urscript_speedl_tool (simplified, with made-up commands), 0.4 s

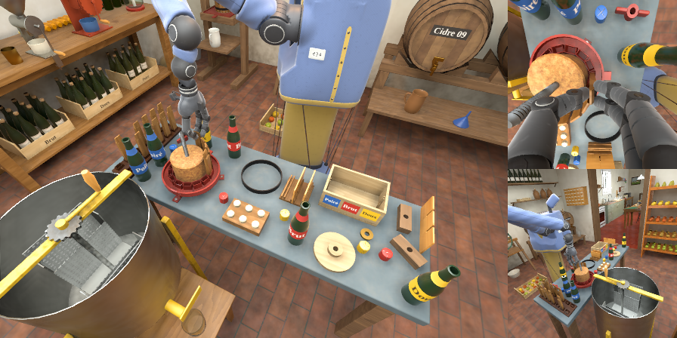R -215 628 739, -1 100 0, 47 1 88, 4, tips 0 -15 177, 15 11 178, -15 12 178. Base. Camera 824, 1 75 66, 100 -1 0

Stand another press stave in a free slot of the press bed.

speedl(in_tool([-0.001, -0.002, 0.039, -0.03, 0.00, 0.00]), a=5)
rq_move(254)
set_thumb([0.000, 0.000, 0.000])
set_index([0.000, 0.000, 0.000])
set_middle([0.000, 0.000, 0.000])
set_base([0.000, 0.000, 0.000])
